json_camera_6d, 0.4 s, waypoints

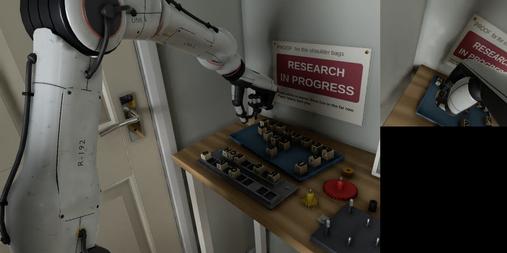R 191 -34 931, 8 83 55, 87 -33 36, 7, tips 21 45 176, 22 85 178, 9 62 93, -14 58 83, -30 58 75. Camera 494, -15 -88 -45
{"arm": {"position": [0.191, -0.034, 0.931], "rotation": [-0.486, -0.452, 0.748, 0.870, -0.332, 0.364], "gripper": 0.007, "thumb": [0.021, 0.045, 0.176], "index": [0.022, 0.085, 0.178], "middle": [0.009, 0.062, 0.093], "ring": [-0.014, 0.058, 0.083], "little": [-0.030, 0.058, 0.075]}}

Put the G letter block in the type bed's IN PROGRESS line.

{"arm": {"position": [0.136, 0.023, 0.834], "rotation": [-0.548, -0.425, 0.720, 0.833, -0.354, 0.425], "gripper": 0.000, "thumb": [0.023, 0.057, 0.173], "index": [0.024, 0.074, 0.175], "middle": [0.009, 0.064, 0.090], "ring": [-0.014, 0.060, 0.079], "little": [-0.030, 0.059, 0.072]}}
